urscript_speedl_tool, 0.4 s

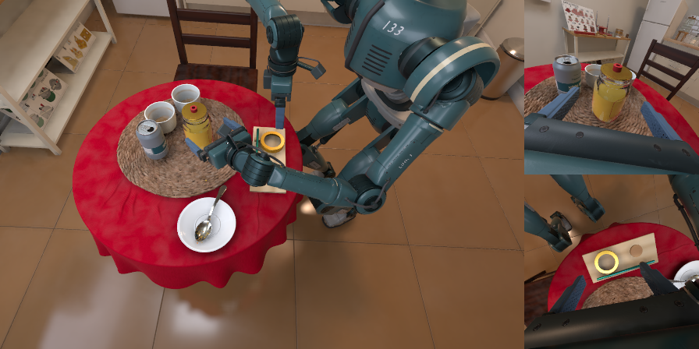R 80 548 540, 7 99 -12, -10 -12 -99, 96. L -111 587 492, -62 28 73, 77 1 64, 110. Base. Camera 706, 5 85 53, 100 -5 0

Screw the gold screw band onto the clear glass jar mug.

speedl(in_tool([-0.034, -0.034, 0.127, 0.30, -0.08, -0.84]), a=5) # right
rq_move(32) # right
speedl(in_tool([0.000, 0.000, 0.000, 0.00, 0.00, 0.00]), a=5) # left
rq_move(0) # left
set_base([0.000, 0.000, 0.000])
